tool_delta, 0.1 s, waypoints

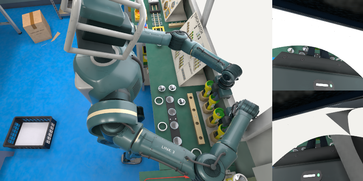R 376 833 276, 0 100 0, 6 0 -100, 15. L 367 834 446, 0 100 0, 4 0 -100, 16. Base. Camera 1007, -6 86 51, 100 7 0

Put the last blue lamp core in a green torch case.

R490487485499500500500 L494483481501500499500 B500500500
